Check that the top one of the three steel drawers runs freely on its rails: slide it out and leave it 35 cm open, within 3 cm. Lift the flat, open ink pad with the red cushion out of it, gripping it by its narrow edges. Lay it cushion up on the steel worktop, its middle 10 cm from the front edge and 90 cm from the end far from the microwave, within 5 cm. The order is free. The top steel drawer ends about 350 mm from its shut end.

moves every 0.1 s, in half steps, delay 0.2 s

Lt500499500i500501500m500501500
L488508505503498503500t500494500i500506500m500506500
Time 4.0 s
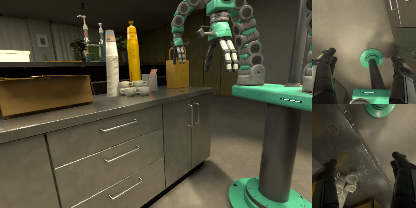C512 R538486516500600500522500402126t500425646i512574647m488574647e596391519 L557499393500600500478500598126t500575645i512426647m488426647e610399405

L470518512507494504500t500488500i500512500m500512500
L450532522512492508500t500488500i500512500m500512500
L434542527516490511500t500490500i500511500m500511500
L425548531519486514500t500493500i500511500m500511500
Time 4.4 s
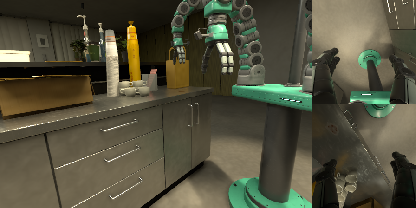C512 R538486516500600500522500402126t500425646i512574647m488574647e596391519 L551503395497600505475495597111t500564646i512437647m488437647e607402403

L420552534521484514500t500495500i500511500m500511500
L415556537522484517500t500495500i500511500m500511500
L415552537522486517500t500494500i500511500m500511500
L414554534522486517500t500493500i500511500m500511500
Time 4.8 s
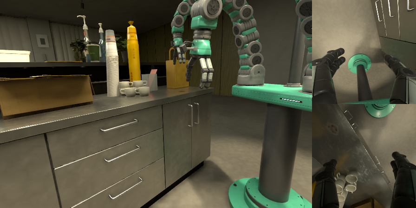C512 R538486516500600500522500402126t500425646i512574647m488574647e596391519 L535513403488598518467479592090t500557646i512449647m488449647e596412398

L413554536522484518500t500492500i500512500m500512500
L415554537522484518500t500491500i500512500m500512500
L417556537520484516500t500491500i500512500m500512500
L415554537520484516500t500491500i500512500m500512500
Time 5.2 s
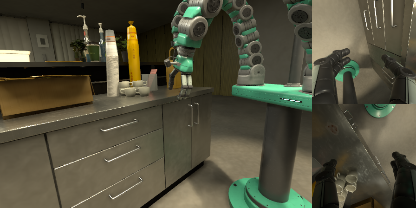C512 R538486516500600500522500402126t500425646i512574647m488574647e596391519 L519522409478593529461464585072t500549646i512461647m488461647e588421395

L415556537522484518500t500491500i500511500m500511500
L415556537522484518500t500489500i500506500m500506500
L416556535522484518500t500488500i500504500m500504500
L415556537520484516500t500487500
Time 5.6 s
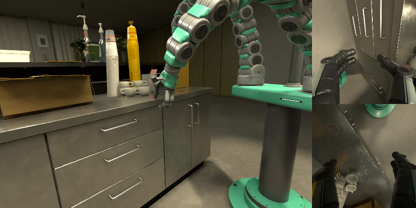C512 R538486516500600500522500402126t500425646i512574647m488574647e596391519 L501533417466585540458448574047t500539646i512474647m488474647e578437393

L415554537520482516500t500496499i500505499m500505499
L419554538520482516500t500489496i500510497m500510497
L424550535520484518500t500496499i500502499m500502499
L436542530517488515500t500498501i500497501m500497501
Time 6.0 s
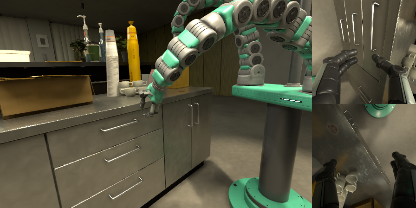C512 R538486516500600500522500402126t500425646i512574647m488574647e596391519 L483544425454575548456434560032t500527646i512478647m488478647e570455397

L450534522513490512500t500502502
L467516514508492508500
hold
L496500501
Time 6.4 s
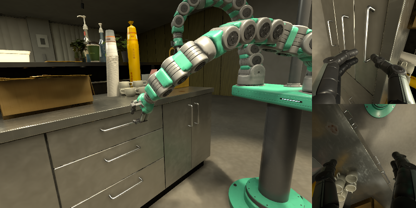C512 R538486516500600500522500402126t500425646i512574647m488574647e596391519 L471553431444565552457424549029t500524646i512478647m488478647e563475404

hold
hold
L492508506
L479522515
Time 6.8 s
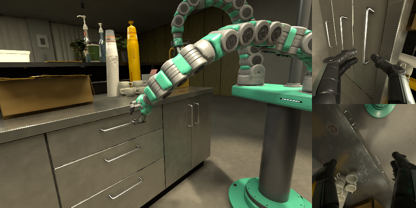C512 R538486516500600500522500402126t500425646i512574647m488574647e596391519 L470553431443564551457424548030t500524646i512477647m488477647e563475404

L464536523
L457542529
L458542532
L465538528t500499500i500501500m500501500
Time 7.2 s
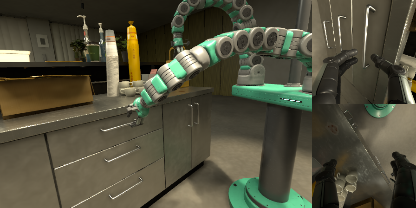C512 R538486516500600500522500402126t500425646i512574647m488574647e596391519 L464559435444565552457424549030t500524646i512477647m488477647e559485409

L470532525t500498499i500502499m500502499
L475528522t500493498i500506498m500506498
L483520518t500497500i500503500m500503500
L492510506t500496499i500503499m500503499
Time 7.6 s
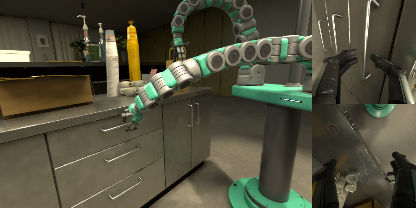C512 R538486516500600500522500402126t500425646i512574647m488574647e596391519 L458565440444565551457424549026t500522645i512479646m488479646e555496413

Lt500490497i500508498m500508498
Lt500498500i500501500m500501500
Lt500494498i500505499m500505499
Lt500505502i500500502m500500502
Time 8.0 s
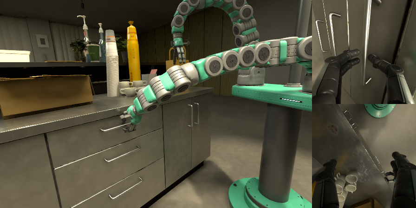C512 R538486516500600500522500402126t500425646i512574647m488574647e596391519 L457567441443564551457424548012t500514643i512485645m488485645e554498413

Li500502501m500502501
Li500502501m500502501
Li500504500m500504500
Li500504500m500504500
Li500504500m500504500
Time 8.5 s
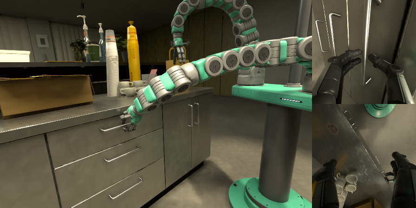C512 R538486516500600500522500402126t500425646i512574647m488574647e596391519 L457567441443564551457424548015t500519645i512487646m488487646e554498414

Li500504500m500504500
Li500504500m500504500
Li500500501m500504500
Lt500499500i500501500m500501500
Lt500490497i500508497m500506497
Lt500482493i500514493m500513494
Lt500479490i500518491m500516491
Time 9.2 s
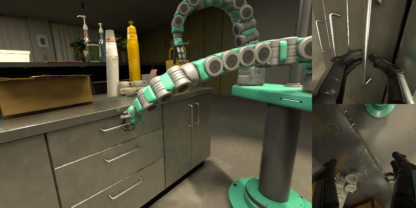C512 R538486516500600500522500402126t500425646i512574647m488574647e596391519 L457567441443564551457424548010t500519645i512491647m488492647e554498414

hold
Lt500484492i500518491m500516492
L510494486t500488495e507492496
L525494470i500514493
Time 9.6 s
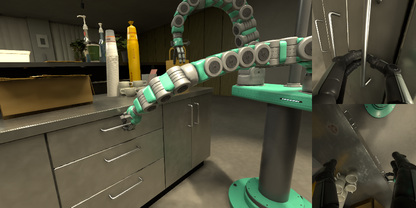C512 R538486516500600500522500402126t500425646i512574647m488574647e596391519 L456567442443564551457424548000t500506641i512497645m488498643e554499414

L544494448i500515493m500513494
L559492429t500489495m500513494
L568492419t500488494
L573494414t500488494i500516492m500514493e545460442
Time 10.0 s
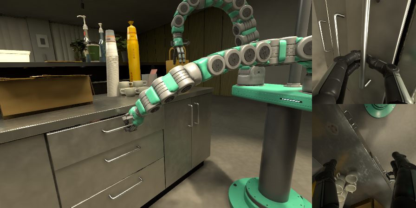C512 R538486516500600500522500402126t500425646i512574647m488574647e596391519 L462568435443564551457423548000t500506642i512498645m488500644e559493409

L574492413t500487493m500514493
L576494413i500517491
L576494411m500515492
L575494411e548466416
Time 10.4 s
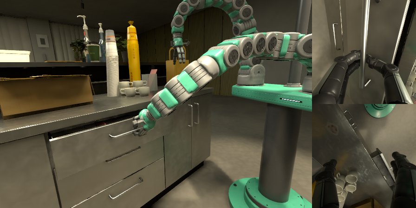C512 R538486516500600500522500402126t500425646i512574647m488574647e596391519 L475567421443564551458423548000t500506642i512498646m488500645e565488401

L574494413e548464409
L576492411
L576492413e554472409
L574494413e552474409
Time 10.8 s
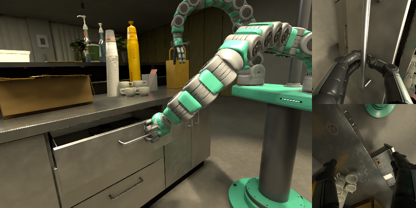C512 R538486516500600500522500402126t500425646i512574647m488574647e596391519 L491568402443564551457423548000t500506642i512499645m488500645e578481381

L571492416e553476415
L567492423e552484425
L558492433e544484431
L546492444e535482439
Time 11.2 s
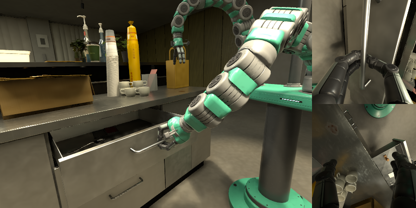C512 R538486516500600500522500402126t500425646i512574647m488574647e596391519 L505568386443564551457423548000t500506642i512499646m488500645e588478365

L534492460
hold
hold
hold
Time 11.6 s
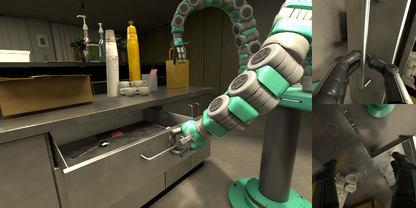C512 R538486516500600500522500402126t500425646i512574647m488574647e596391519 L513567377443564551457423548000t500506642i512499646m488500645e593476357

Lt500488494i500518490m500515492
hold
hold
L515494481
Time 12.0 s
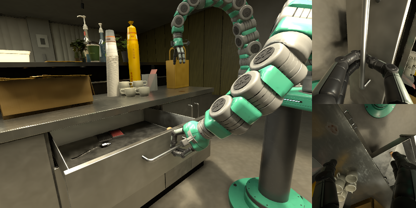C512 R538486516500600500522500402126t500425646i512574647m488574647e596391519 L514567377443564552457423548000t500505642i512499646m488500645e593476357

L528494466e524488465
L541494451e533484449
L543492450
L540492453
